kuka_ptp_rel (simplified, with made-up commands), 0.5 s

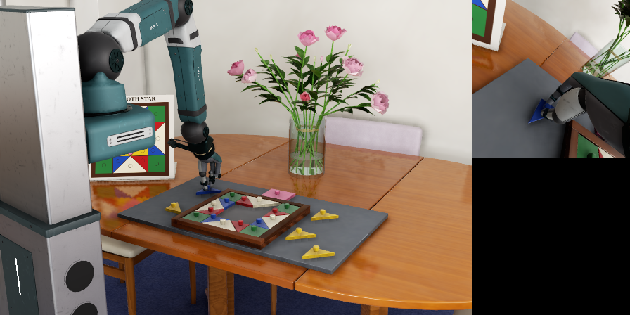R joints -19 68 102 -27 12, 566 195 737, -3 12 -99, 99 16 -1, 3, tips 15 34 124, 16 60 125, 7 44 73. Torso joints 703. Base. Camera -628 -1034 1338, 70 65 -29, 68 -73 -1

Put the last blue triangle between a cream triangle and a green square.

PTP_REL {A1 5.31, A2 -9.77, A3 2.98, A4 18.91, A5 23.80}
GRIP(0.0)
SET_thumb({thumb_x 0.2, thumb_y -2.4, thumb_z 0.3})
SET_index({index_x 0.7, index_y 1.8, index_z 0.3})
SET_middle({middle_x 0.1, middle_y 0.2, middle_z -2.5})
